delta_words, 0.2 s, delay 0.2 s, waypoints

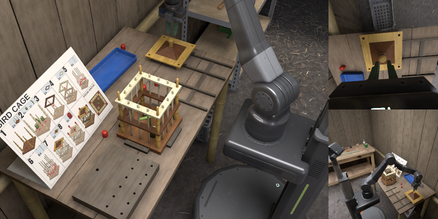R 38 979 1343, 0 100 -1, 89 0 -45, 22. Base. Camera 1081, 0 75 67, 100 0 0

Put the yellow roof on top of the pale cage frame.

R left 1 down 4 away 1 tipaway 0 B500500500
